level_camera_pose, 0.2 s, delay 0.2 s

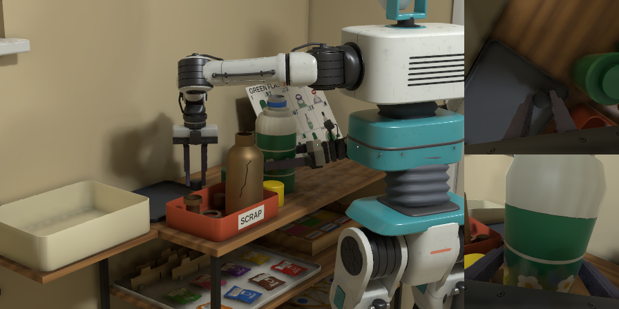R 114 632 2169, -98 18 6, 6 0 100, 123. L -104 673 2086, 0 100 0, 100 0 7, 34. Base. Camera 725, 0 27 96, 100 0 0
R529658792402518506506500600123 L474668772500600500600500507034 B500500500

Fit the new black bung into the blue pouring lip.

R529658792402518506506500600113 L482646774500600499600500506024
